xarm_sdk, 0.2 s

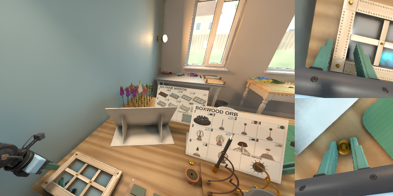R 196 -795 8, 40 11 -91, 27 -96 0, 24. L 637 242 85, 30 -29 -91, -70 -71 0, 38. Base. Head -24 26. Camera 200 -38 567, 82 -37 -44, -41 -91 0
right.set_servo_cartesian([196.0, -795.3, 7.6, 180.0, -24.8, 15.7])
right.set_gripper_position(185)
left.set_servo_cartesian([636.9, 241.7, 84.7, -179.9, -24.6, -44.7])
left.set_gripper_position(292)
base.move(0.0, 0.0, 0.0)
head.move(-24.3, 26.1)

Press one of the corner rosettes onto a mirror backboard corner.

right.set_servo_cartesian([196.0, -795.3, 7.7, 180.0, -24.8, 15.7])
right.set_gripper_position(0)
base.move(-0.1, -0.1, 0.0)
